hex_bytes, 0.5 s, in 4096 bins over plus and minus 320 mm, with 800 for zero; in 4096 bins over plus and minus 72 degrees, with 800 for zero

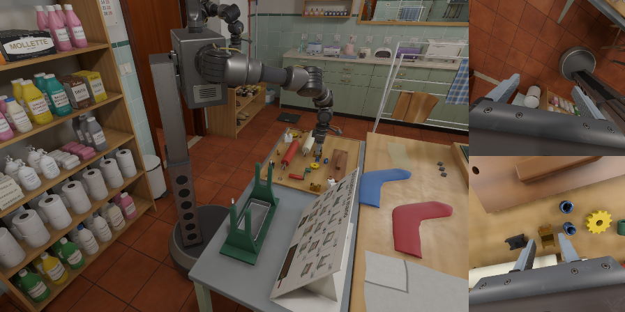R 435 726 1139, 0 100 0, -44 0 -90, 45. L 4 383 1627, 0 100 0, -16 0 -99, 104. Base. Camera 1614, -1 55 83, 100 3 0

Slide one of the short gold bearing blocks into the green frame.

7FC7FE8707FF8008049788008008008008008000EB800800800
